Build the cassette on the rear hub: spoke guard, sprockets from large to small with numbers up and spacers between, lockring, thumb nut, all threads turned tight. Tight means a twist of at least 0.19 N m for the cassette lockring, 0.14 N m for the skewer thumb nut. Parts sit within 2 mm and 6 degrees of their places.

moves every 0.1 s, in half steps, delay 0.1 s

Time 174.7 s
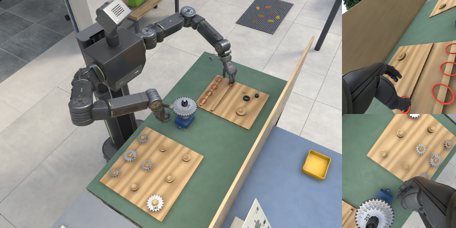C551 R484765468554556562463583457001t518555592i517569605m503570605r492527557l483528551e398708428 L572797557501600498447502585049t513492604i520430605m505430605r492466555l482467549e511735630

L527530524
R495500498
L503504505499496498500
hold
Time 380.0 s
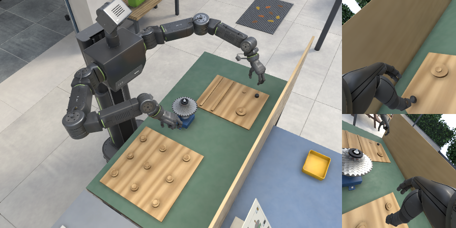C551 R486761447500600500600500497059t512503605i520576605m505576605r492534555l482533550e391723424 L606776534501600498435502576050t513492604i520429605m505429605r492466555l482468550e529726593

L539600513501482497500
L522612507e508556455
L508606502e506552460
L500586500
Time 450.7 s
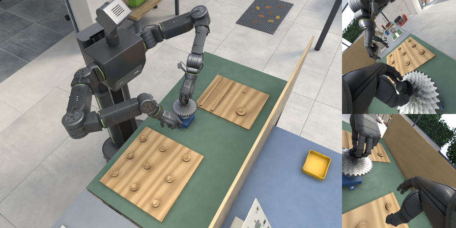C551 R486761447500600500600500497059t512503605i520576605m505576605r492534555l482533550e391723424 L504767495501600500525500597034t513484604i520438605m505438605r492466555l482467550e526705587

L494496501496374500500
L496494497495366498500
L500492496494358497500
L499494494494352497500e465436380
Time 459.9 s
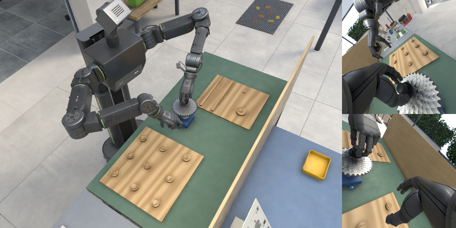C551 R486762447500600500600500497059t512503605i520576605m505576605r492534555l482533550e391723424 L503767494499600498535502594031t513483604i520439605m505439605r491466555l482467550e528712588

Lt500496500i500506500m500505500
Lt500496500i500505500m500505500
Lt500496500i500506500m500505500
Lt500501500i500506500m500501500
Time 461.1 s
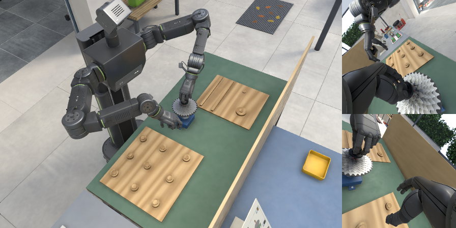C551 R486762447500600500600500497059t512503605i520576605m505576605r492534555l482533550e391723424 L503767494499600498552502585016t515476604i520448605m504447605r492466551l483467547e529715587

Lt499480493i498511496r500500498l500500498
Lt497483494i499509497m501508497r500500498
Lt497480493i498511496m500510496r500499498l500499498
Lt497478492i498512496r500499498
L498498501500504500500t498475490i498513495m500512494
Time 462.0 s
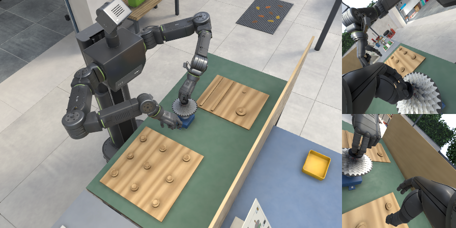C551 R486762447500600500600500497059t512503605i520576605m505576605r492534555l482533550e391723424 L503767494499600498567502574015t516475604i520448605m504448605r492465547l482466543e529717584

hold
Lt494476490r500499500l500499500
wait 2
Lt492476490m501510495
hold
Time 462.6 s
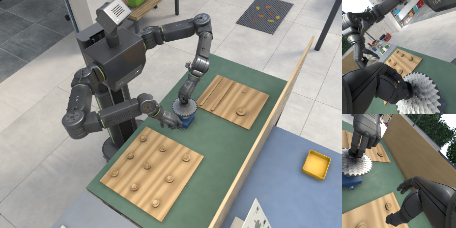C551 R486762447500600500600500497059t512503605i520576605m505576605r492534555l482533550e391723424 L504767494498600499570502572015t517475604i520448605m505448605r492464547l481465543e530718583

L496496502
hold
Lt491476490
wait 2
L495496503499520498500t490476489
L495496503499536498500
L496496500500536500500e503506471
hold
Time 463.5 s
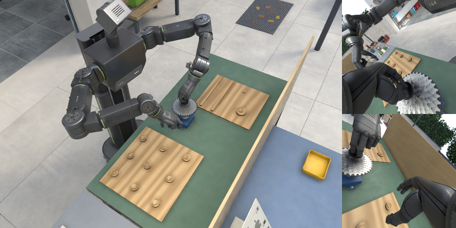C551 R486762447500600500600500497059t512503605i520576605m505576605r492534555l482533550e391722424 L503767494499600498577502564015t516476604i520448605m505448605r492464547l481465543e530719581

Lt490476490i498512496m500510496
hold
hold
hold
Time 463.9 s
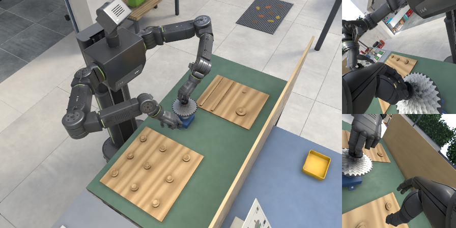C551 R486761447500600500600500497059t512503605i520576605m505576605r492534555l482533550e391722424 L503767494498600499580502559015t516476604i520448605m505448605r492464547l481465543e530719580

L498496501499522498500
L498496501499538498500
L498496501500536500500
L497498499500524500500
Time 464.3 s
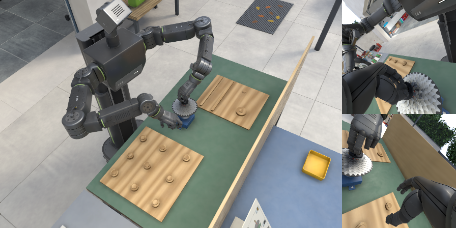C551 R486761447500600500600500497059t512503605i520576605m505576605r492534555l482533550e391723424 L503767495499600499587502548015t517476604i520448605m505448605r492464547l481465543e530720578

L497498499
hold
hold
hold
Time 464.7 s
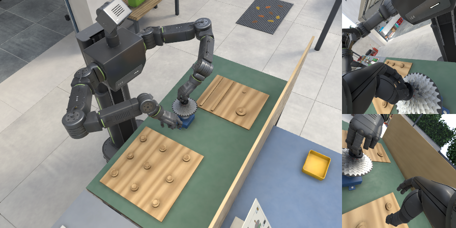C551 R486761447500600500600500497059t512503605i520576605m505576605r492534555l482533550e391723424 L503767495498600499589502545014t517476604i520449605m505448605r492464547l481465543e530720577

L499498498502522499500
L499498498502536499500
L499498498500536500500
Li499508497m500512495
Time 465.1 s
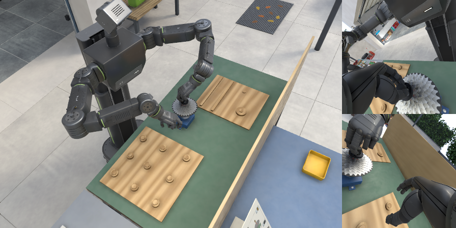C551 R486761448500600500600500497059t512503605i520576605m505576605r492534555l482533550e391723424 L503767495498600499594502533013t518475604i520451605m506447605r492464547l481465543e530721573

L500496496
Le498492492
hold
hold
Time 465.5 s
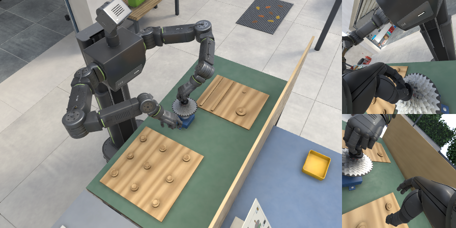C551 R486761448500600500600500497059t512503605i520576605m505576605r492534555l482533550e391723424 L503767495498600499596502529012t518474604i520451605m507447605r492464547l481465543e530721573

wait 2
Lt494483494i499504498m499509496
Lt496494499i500501500m499503499
Lt500501500i500499500m500499500
Lt499501500m500499500
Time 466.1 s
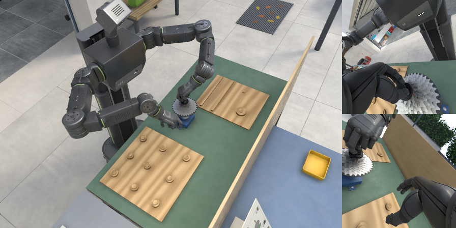C551 R486761447500600500600500497059t512503605i520576605m505576605r492534555l482533550e391723424 L503767495498600499596502528014t520475604i521450605m507446606r492464547l481465543e530721572

Lt498502500i500499500m501498500
Lt497502500i500498500m500498500
Lt496505500i500493500m500494500r500501501l500501501
Lt493512500i501486500m499490500r500500503l500500502
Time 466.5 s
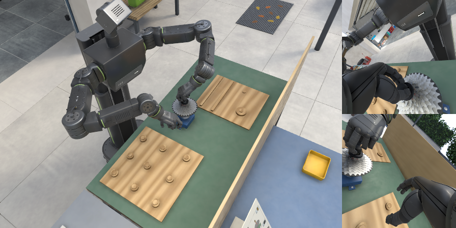C551 R486762447500600500600500497059t512503605i520576605m505576605r492534555l482533550e391723424 L503767494498600499596502528020t521478604i521447605m507444606r492464547l481465543e530721572

Lt491513500i499487500r500502505l500501503
Lt495506500i499493500m499495499r500501503l501502505
Lt498500500r500502503
Lr500501503l500500501
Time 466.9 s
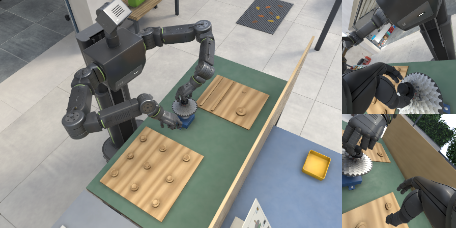C551 R486762447500600500600500497059t512503605i520576605m505576605r492534555l482533550e391723424 L503767494498600499596502528042t512489604i520434605m506435605r492466552l482467548e530721572

L499498503m499500500l500500502
L498484501
L499470503r500500501l500500501
L504456507499496498500
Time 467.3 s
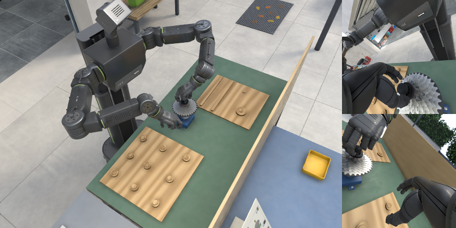C551 R486762447500600500600500497059t512503605i520576605m505576605r492534555l482533550e391723424 L503766494498600499596502528041t512487604i520434605m505434605r492467554l482467550e530720572

L510450515499488498500
L522462524502476499500
L532478535502466499500l501501501
L541492542500458500500e497496567
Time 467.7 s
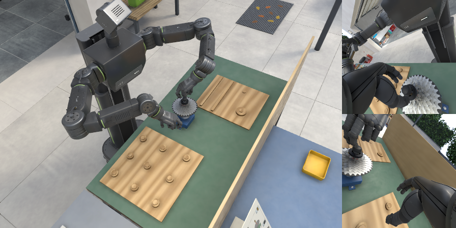C551 R486762447500600500600500497059t512503605i520576605m505576605r492534555l482533550e391723424 L505759497499600499593502536040t512487604i520434605m505434605r492467555l482467550e530718578

L544498544500454500500
L546502548500452500500
L546502548500450500500
L546504548500450500500
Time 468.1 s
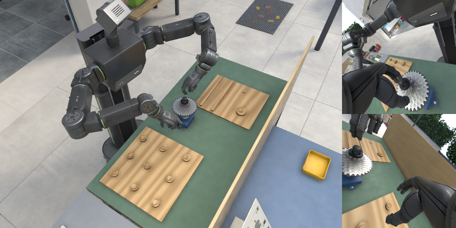C551 R486762447500600500600500497059t512503605i520576605m505576605r492534555l482533550e391723424 L513759503499600499582502558040t512487604i520434605m505434605r492467555l482468550e529718590

L548502547502450499500
L546502548502452499500
L548502547502450499500
L546502548500450500500
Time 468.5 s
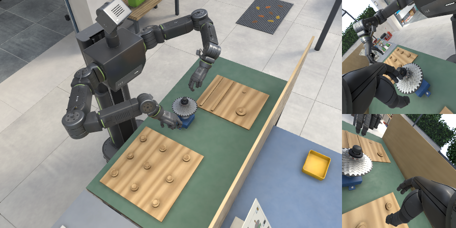C551 R486762447500600500600500497059t512503605i520576605m505576605r492534555l482533550e391723424 L520760511499600499563501578040t512487604i520434605m505434605r492467555l482468550e526721602

L545502546500450500500e477508560
L545504546500452500500
L547504545502452499500
L546504548502452499500
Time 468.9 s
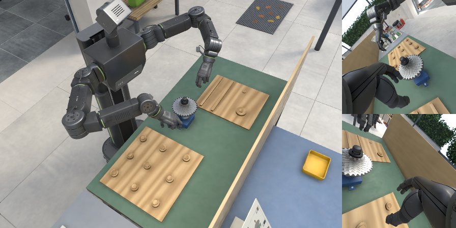C551 R486761447500600500600500497059t512503605i520576605m505576605r492534555l482533550e391723424 L528760518499600499540501592040t512487604i520434605m505434605r492467555l482468550e523723612

L545502546502452499500
L543502543501454497500
L539500538501458497500
L530500531499466498500
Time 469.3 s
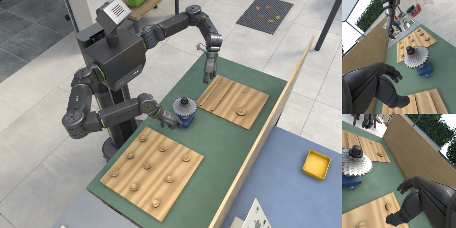C551 R486762447500600500600500497059t512503605i520576605m505576605r492534555l482533550e391723424 L536761525500600500515500599040t512487604i520434605m505434605r492467555l482468550e519725619

L522500524500474500500
hold
hold
hold
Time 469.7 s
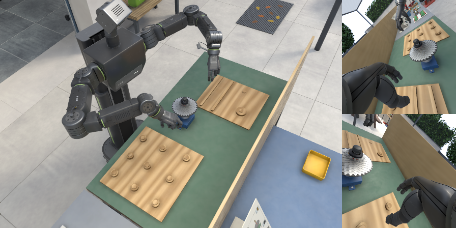C551 R486761447500600500600500497059t512503605i520576605m505576605r492534555l482533550e391723424 L539761529500600499501501600040t512487604i520434605m505434605r492467555l482468550e517727622

L498498501
hold
hold
hold
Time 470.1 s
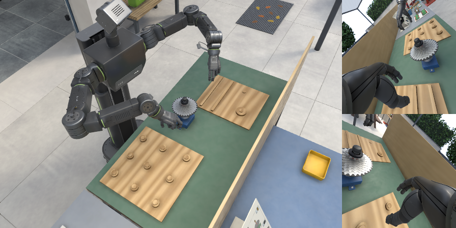C551 R486762447500600500600500497059t512503605i520576605m505576605r492534555l482533550e391723424 L540761529500600500501500600040t512487604i520434605m505434605r492467555l482468550e517727622

hold
hold
hold
hold
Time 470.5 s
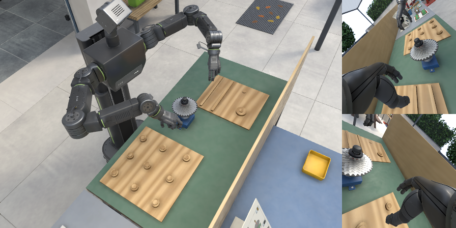C551 R486761447500600500600500497059t512503605i520576605m505576605r492534555l482533550e391723424 L540761529500600500501500600040t512487604i520434605m505434605r492467555l482468550e517727622

done
